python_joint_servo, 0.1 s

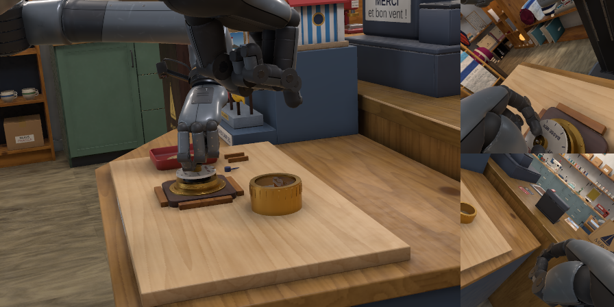R joints 59 88 -28 109 -87 74 -161, 516 -193 1085, 8 3 -100, 92 37 9, 0, tips 35 77 95, 30 110 120, 6 40 65, -13 38 60. L joints 84 75 -81 83 139 -85 -90, 552 280 904, 0 -1 -100, 38 93 -1, 4, tips 18 -30 107, 25 -58 109, 6 -44 68, -13 -42 60. Torso joints 538. Camera 383 -698 1195, 22 94 -26, 97 -24 -7
right.servo_j([1.037, 1.527, -0.486, 1.911, -1.516, 1.291, -2.815])
right.gripper.move(0.000)
right.move_thumb(0.035, 0.077, 0.095)
right.move_index(0.030, 0.110, 0.120)
right.move_middle(0.006, 0.040, 0.065)
right.move_ring(-0.013, 0.038, 0.060)
left.servo_j([1.462, 1.315, -1.415, 1.454, 2.433, -1.488, -1.578])
left.gripper.move(0.004)
left.move_thumb(0.018, -0.030, 0.107)
left.move_index(0.025, -0.058, 0.109)
left.move_middle(0.006, -0.044, 0.068)
left.move_ring(-0.013, -0.042, 0.060)
torso.move(0.538)

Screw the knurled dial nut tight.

right.servo_j([1.036, 1.525, -0.487, 1.909, -1.517, 1.290, -2.817])
right.move_ring(-0.013, 0.037, 0.060)
left.servo_j([1.491, 1.147, -1.429, 1.299, 2.371, -1.767, -1.928])
left.gripper.move(0.000)
left.move_thumb(0.018, -0.037, 0.105)
left.move_index(0.024, -0.051, 0.106)
left.move_middle(0.006, -0.045, 0.066)
